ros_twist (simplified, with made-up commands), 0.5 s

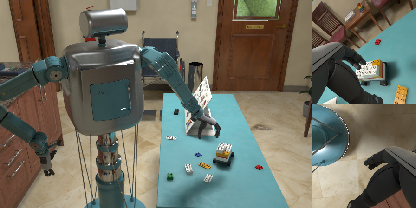R -4 -303 766, -73 41 -55, 45 -33 -83, 96, tips 15 -12 123, 21 106 124, 4 106 125. L 346 442 907, 0 1 -100, -30 -95 -1, 76, tips 15 -1 124, 21 -92 125, 4 -93 125. Base. Camera 1472 -440 1707, -82 42 -40, 46 89 0

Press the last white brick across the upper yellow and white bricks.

right_twist: {linear: {x: 0.000, y: 0.000, z: 0.000}, angular: {x: 0.00, y: 0.00, z: 0.00}}
right_gripper: {position: 0.096}
right_thumb: {thumb_x: 0.000, thumb_y: 0.000, thumb_z: 0.000}
right_index: {index_x: 0.000, index_y: 0.000, index_z: 0.000}
right_middle: {middle_x: 0.000, middle_y: 0.000, middle_z: 0.000}
left_twist: {linear: {x: -0.008, y: -0.127, z: -0.033}, angular: {x: 0.00, y: 0.01, z: -1.32}}
left_gripper: {position: 0.076}
left_thumb: {thumb_x: 0.000, thumb_y: 0.000, thumb_z: 0.000}
left_index: {index_x: 0.000, index_y: 0.000, index_z: 0.000}
left_middle: {middle_x: 0.000, middle_y: 0.000, middle_z: 0.000}
cmd_vel: {linear: {x: 0.000, y: 0.000}, angular: {z: 0.000}}
